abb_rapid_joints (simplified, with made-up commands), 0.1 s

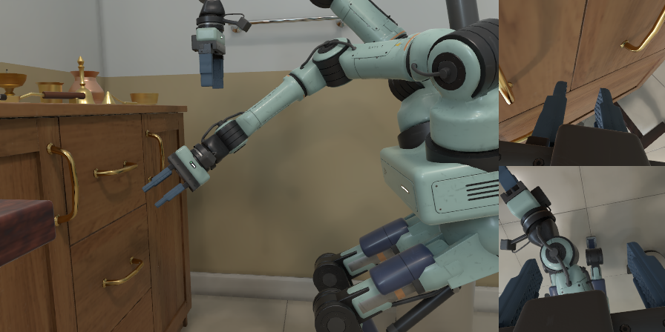R joints -25 28 -3 69 -21 80 23, 419 -93 524, 0 0 -100, 0 -100 0, 94. L joints -60 92 -72 83 -26 13 -2, 523 59 271, 71 45 -55, -61 0 -79, 33. Torso joints 154. Camera 172 863 457, 16 -98 -14, -99 -16 -2
T_ROB_R: MoveAbsJ [-24.6,27.8,-3.5,69.3,-21.4,79.9,22.8], v10, fine, tool0;
T_ROB_R: g_MoveTo 94.0;
T_ROB_L: MoveAbsJ [-60.3,91.6,-71.5,82.8,-26.3,13.3,-1.6], v10, fine, tool0;
T_ROB_L: g_MoveTo 33.0;
Set_torso [153.7];

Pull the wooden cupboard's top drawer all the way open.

T_ROB_R: MoveAbsJ [-24.6,27.7,-3.5,69.4,-21.4,79.9,22.8], v20, fine, tool0;
T_ROB_L: MoveAbsJ [-64.8,83.9,-70.5,85.1,-26.5,17.8,-7.5], v400, fine, tool0;
